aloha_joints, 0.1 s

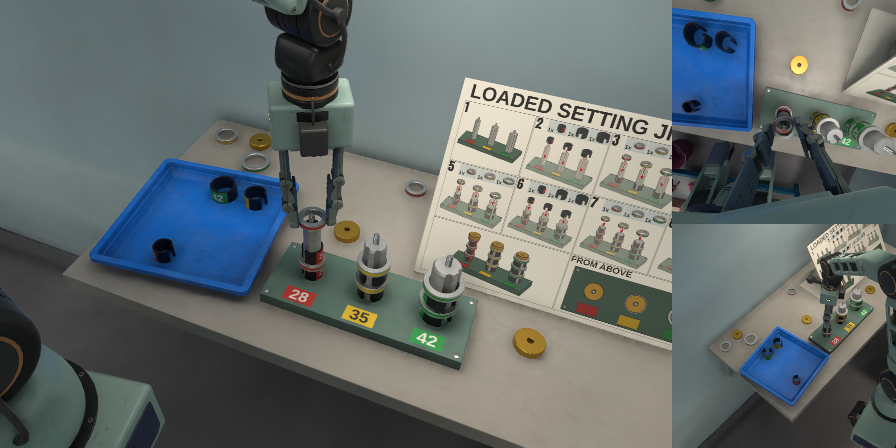R joints 28 15 0 117 0 48 -47, 391 -196 152, 0 -1 -100, 33 -94 1, 38. Torso joints 347. Base. Camera -133 -333 653, 70 14 -70, 22 -98 2
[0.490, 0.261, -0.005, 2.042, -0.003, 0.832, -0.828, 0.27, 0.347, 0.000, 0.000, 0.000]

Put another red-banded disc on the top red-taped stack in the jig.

[0.491, 0.269, -0.006, 2.052, -0.003, 0.814, -0.830, 0.21, 0.347, 0.000, 0.000, 0.000]
